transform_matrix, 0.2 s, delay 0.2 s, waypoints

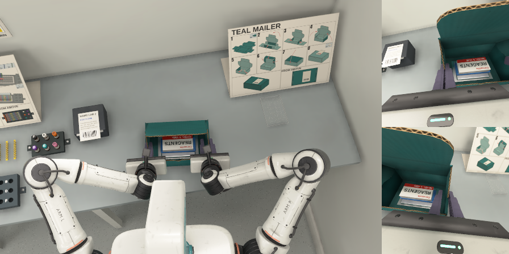R 470 -129 101, 74 0 -67, -1 -100 -1, 20. L 468 82 103, 74 0 -67, 2 -100 2, 2. Base. Camera -2 -46 1427, 38 -2 -93, -6 -100 0
right matrix: 0.672 -0.006 0.741 0.470 -0.010 -1.000 0.000 -0.129 0.741 -0.007 -0.672 0.101; gripper: 0.020
left matrix: 0.674 0.020 0.739 0.468 0.026 -1.000 0.003 0.082 0.739 0.018 -0.674 0.103; gripper: 0.002
base: 0.000 0.000 0.000

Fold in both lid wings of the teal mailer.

right matrix: 0.674 -0.007 0.738 0.441 -0.012 -1.000 0.001 -0.128 0.738 -0.009 -0.674 0.103
left matrix: 0.671 0.025 0.741 0.469 0.027 -1.000 0.009 0.083 0.741 0.014 -0.672 0.103; gripper: 0.000
